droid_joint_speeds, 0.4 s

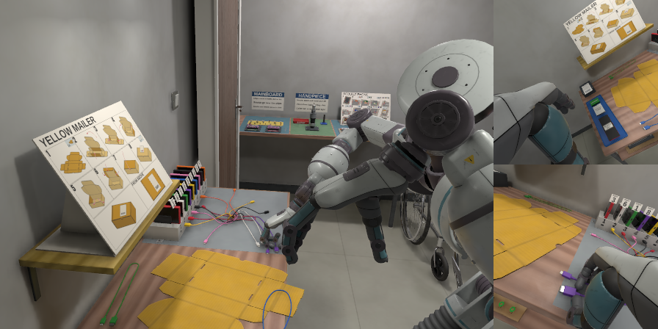R joints 112 81 -119 131 -155 40 -92, 540 -299 -2, 0 25 -97, 100 -4 -1, 3, tips 25 41 133, 27 74 135, 8 54 93. L joints 25 83 51 130 92 -101 35, 457 449 479, 0 0 -100, -100 0 0, 119, tips 21 14 152, 30 -130 154, 6 -130 154. Torso joints 421. Base. Camera 566 998 825, 7 -94 -35, -100 -8 2

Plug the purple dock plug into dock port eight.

[0.00, 0.00, 0.00, 0.00, 0.00, 0.00, 0.00, 1.00, 0.004, 0.030, -0.015, 0.006, -0.031, -0.017, 0.000, -0.002, -0.008, 0.00, 0.00, 0.00, 0.00, 0.00, 0.00, 0.00, 0.00, 0.000, 0.000, 0.000, 0.000, 0.000, 0.000, 0.000, 0.000, 0.000, 0.000, 0.000, 0.000, 0.000]
